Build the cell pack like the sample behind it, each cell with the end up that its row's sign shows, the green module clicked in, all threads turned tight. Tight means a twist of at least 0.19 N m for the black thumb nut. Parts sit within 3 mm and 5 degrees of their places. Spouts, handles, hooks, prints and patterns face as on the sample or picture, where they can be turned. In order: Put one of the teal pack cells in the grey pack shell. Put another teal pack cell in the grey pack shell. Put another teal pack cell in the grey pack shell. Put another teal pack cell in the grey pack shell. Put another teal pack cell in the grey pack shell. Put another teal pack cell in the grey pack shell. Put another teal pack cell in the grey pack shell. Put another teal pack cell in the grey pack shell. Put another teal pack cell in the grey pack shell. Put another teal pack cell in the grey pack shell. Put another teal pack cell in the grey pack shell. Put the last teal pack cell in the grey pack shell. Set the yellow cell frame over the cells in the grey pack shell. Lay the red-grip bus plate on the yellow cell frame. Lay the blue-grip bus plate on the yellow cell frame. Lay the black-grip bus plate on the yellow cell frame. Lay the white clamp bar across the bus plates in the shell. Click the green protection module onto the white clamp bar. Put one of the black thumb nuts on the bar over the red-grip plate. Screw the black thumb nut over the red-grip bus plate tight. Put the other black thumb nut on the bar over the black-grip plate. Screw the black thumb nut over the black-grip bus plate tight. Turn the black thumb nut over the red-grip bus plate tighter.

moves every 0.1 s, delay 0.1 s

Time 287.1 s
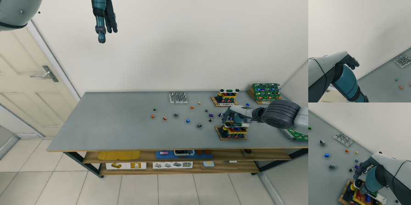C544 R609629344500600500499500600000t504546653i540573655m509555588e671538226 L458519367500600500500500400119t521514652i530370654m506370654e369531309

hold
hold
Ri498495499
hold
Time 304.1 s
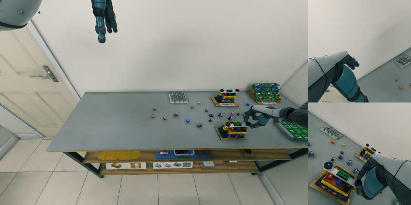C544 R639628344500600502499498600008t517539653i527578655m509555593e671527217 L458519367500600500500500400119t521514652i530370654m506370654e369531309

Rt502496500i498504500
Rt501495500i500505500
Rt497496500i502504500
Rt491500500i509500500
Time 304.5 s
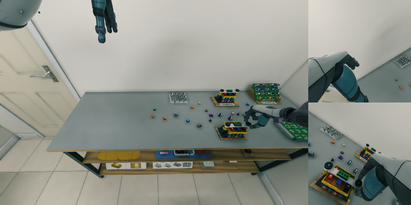C544 R639628344500600502499498600014t520534653i524583655m509555593e671527217 L458519367500600500500500400119t521514652i530370654m506370654e369531309

Rt485505500i515495500
Rt484509500i516491500
Rt490510500i510491500
Rt498510500i501491499
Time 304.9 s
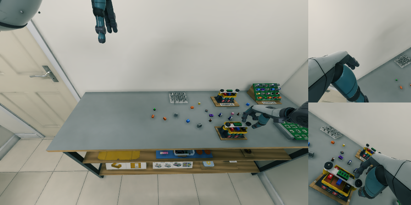C544 R639628344500600502499498600007t504539653i540578655m509555593e671527217 L458519367500600500500500400119t521514652i530370654m506370654e369531309

Rt505510499i495491498
Rt508509499i494491498
Rt508504500i496495499
Rt507502500i496496499
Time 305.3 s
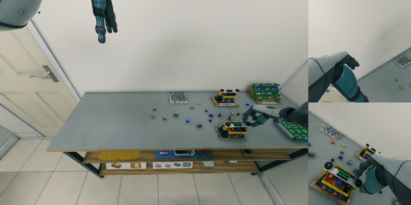C544 R639628344500600502499498600000t505547653i538571654m509555593e671527217 L458519367500600500500500400119t521514652i530370654m506370654e369531309

Rt508502500i495497498
Rt510502499i494497498
Rt511502499i493497498
Rt512503498i493497498
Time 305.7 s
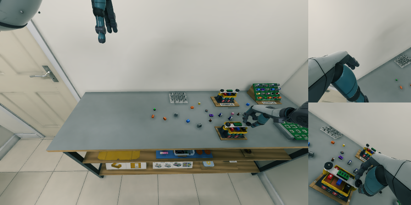C544 R639628344500600502499498600002t509543653i534575655m509555593e671527217 L458519367500600500500500400119t521514652i530370654m506370654e369531309

Rt511504498i493496498
R500500499t510506498i494494498
Rt508506498i496494498
Rt503497500i497502500
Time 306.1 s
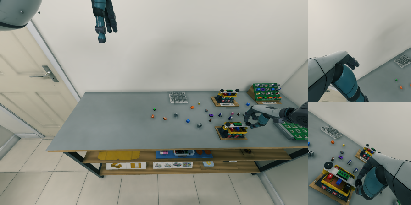C544 R639628344500600502499498600008t518539653i525579655m509555593e671527217 L458519367500600500500500400119t521514652i530370654m506370654e369531309

Rt501494500i499505500
Rt499495500i501505500
R500500500t494497500i507502500
Rt487503500i513497500
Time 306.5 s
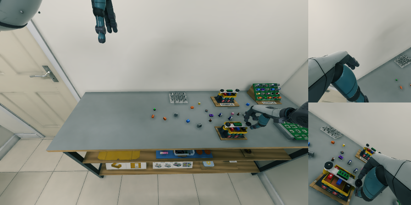C544 R639628344500600502499498600015t520534653i524584655m509555593e671527217 L458519367500600500500500400119t521514652i530370654m506370654e369531309

Rt484508500i516492500
Rt487510500i512491500
Rt495510500i505491499
Rt503510499i498491498
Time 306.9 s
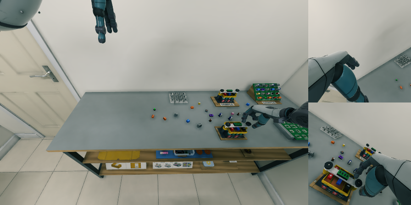C544 R639628344500600502499498600004t503541653i541576655m509555593e671527217 L458519367500600500500500400119t521514652i530370654m506370654e369531309

Rt507510499i494491498
Rt508505500i495494499
Ri496496499
Rt508502500i496497498
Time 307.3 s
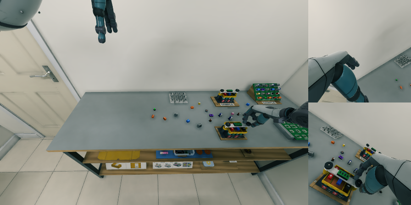C544 R639628344500600502499498600000t506546653i538572655m509555593e671527217 L458519367500600500500500400119t521514652i530370654m506370654e369531309

Rt509502499i495497498
Rt510502499i493497498
Rt511502498i493497498
Rt511503498i492496498
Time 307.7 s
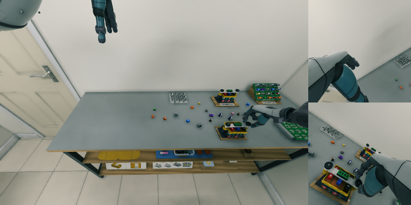C544 R639628344500600502499498600003t511542653i533576655m509555593e671527217 L458519367500600500500500400119t521514652i530370654m506370654e369531309

Rt511505498i493495498
Rt509506498
Rt504498500i496502500
Rt502496500i498504500
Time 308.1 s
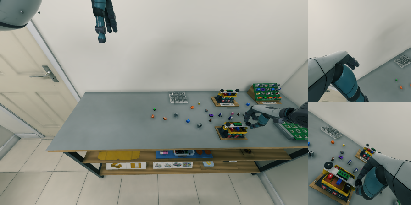C544 R639628344500600502499498600009t519538653i524579655m509555593e671527217 L458519367500600500500500400119t521514652i530370654m506370654e369531309

Rt501495500i500505500
R500500500t496496500i504503500
Rt489500500i510500500
Rt484506500i515494500
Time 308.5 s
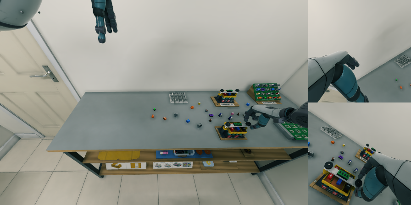C544 R639628344500600502499498600016t518533653i526584655m509555593e671527217 L458519367500600500500500400119t521514652i530370654m506370654e369531309

Rt485510500i515491500
Rt492510499i509491499
Rt500510500i500491499
Rt506510499i495491498
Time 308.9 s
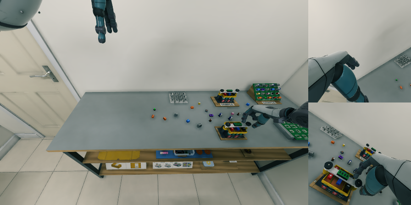C544 R639628344500600502499498600002t502543653i542575654m509555593e671527217 L458519367500600500500500400119t521514652i530370654m506370654e369531309

Rt507508499i494492498
Rt507503500i496495499
Rt507502500i496496499
Rt508501500i495497498
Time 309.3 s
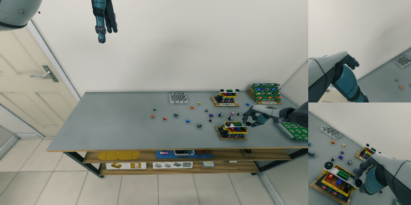C544 R639628344500600502499498600000t506546653i538572655m509555593e671527217 L458519367500600500500500400119t521514652i530370654m506370654e369531309

Rt510501499i494497498
Rt511502499i493497498
Rt512503498i493497498
Rt511504498i493496498
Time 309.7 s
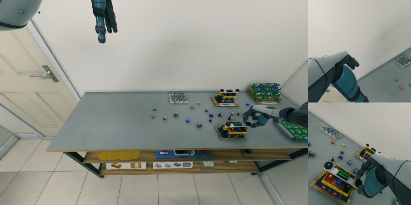C544 R639628344500600502499498600004t512541653i532577655m509555593e671527217 L458519367500600500500500400119t521514652i530370654m506370654e369531309

Rt510506498i494494498
Rt508507498
Rt503497500i497503500
Rt501494500i499505500
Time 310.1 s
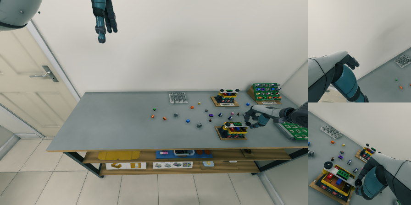C544 R639628344500600502499498600009t520538653i524579655m509555593e671527217 L458519367500600500500500400119t521514652i530370654m506370654e369531309

Rt499495500i502505500
Rt492498500i508502500
Rt486504500i514496500
Rt483509500i516492500
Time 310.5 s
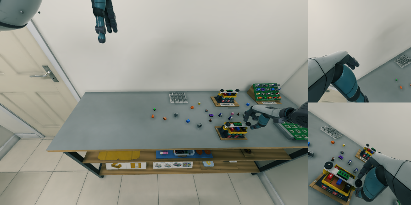C544 R639628344500600502499498600016t516533653i528584655m509555593e671527217 L458519367500600500500500400119t521514652i530370654m506370654e369531309

Rt488510500i511491500
Rt497510500i504491499
Rt505510499i497491498
Rt508509499i494491498
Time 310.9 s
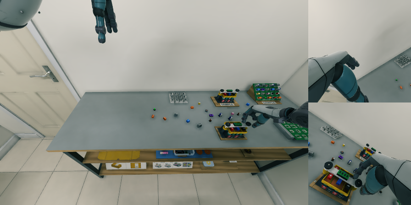C544 R639628344500600502499498600000t502544653i541573654m509555593e671527217 L458519367500600500500500400119t521514652i530370654m506370654e369531309

Rt507504500i495495499
Rt507502500i496496499
Rt508502500i496497498
Rt509502499i495497498
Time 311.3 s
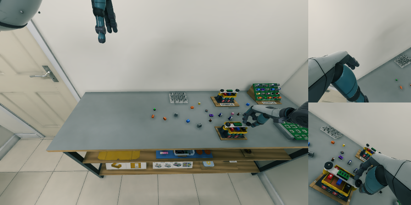C544 R639628344500600502499498600000t506546653i537572655m509555593e671527217 L458519367500600500500500400119t521514652i530370654m506370654e369531309

Rt510502499i493497498
Rt511502498i492497498
Rt512503498i492496498
Rt512505498i494495498
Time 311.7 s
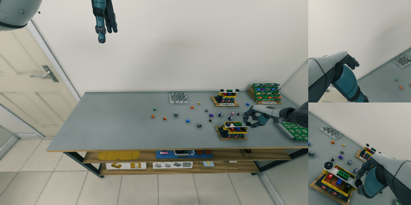C544 R639628344500600502499498600006t513540653i530578655m509555593e671527217 L458519367500600500500500400119t521514652i530370654m506370654e369531309

Ri496494498
Rt504498500i497502500
Rt501495500i499505500
Rt500495500i500505500
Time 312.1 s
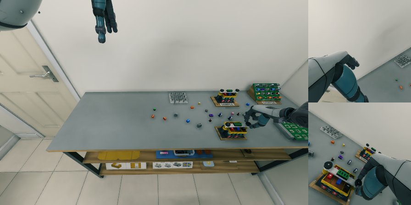C544 R639628344500600502499498600010t520537653i523580655m509555593e671527217 L458519367500600500500500400119t521514652i530370654m506370654e369531309

R500500500t495497500i505503500
Rt488502500i512498500
R500501500t483507500i516493500
Rt485510500i514491500
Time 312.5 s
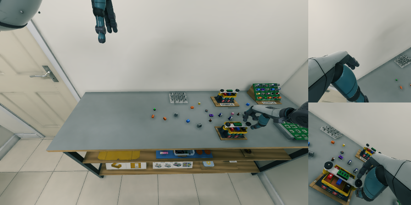C544 R639628344500600502499498600014t513534653i532583655m509555593e671527217 L458519367500600500500500400119t521514652i530370654m506370654e369531309

Rt493510500i506491500
Rt502510500i499491499
Rt508509499i495490498
Rt509505500i495493498
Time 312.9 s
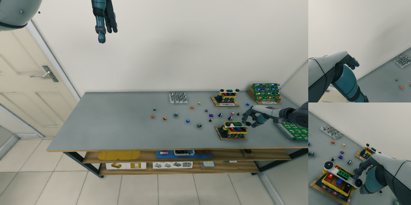C544 R639629344500600502499498600000t504546653i540572655m509555593e671527217 L458519367500600500500500400119t521514652i530370654m506370654e369531309

Ri496495499
Rt507502499i495496498
Rt508502499i494497498
Rt510502499i493498498
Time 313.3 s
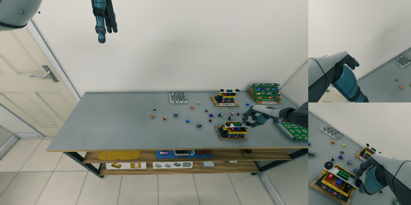C544 R639629344500600502499498600000t506545653i537573655m509555593e671527217 L458519367500600500500500400119t521514652i530370654m506370654e369531309

Rt511502499i493497498
Rt512503499i493496498
Rt511505498i493495498
Rt510506498
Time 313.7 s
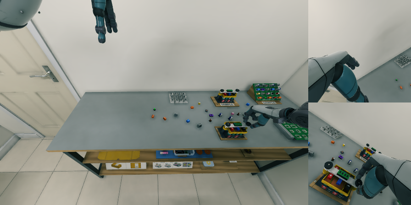C544 R639629344500600502499498600007t515540653i528578655m509555593e671527217 L458519367500600500500500400119t521514652i530370654m506370654e369531309

Rt504498500i496501500
Rt502496500i498503500
Rt501494500i500505500
Rt498496500i503504500
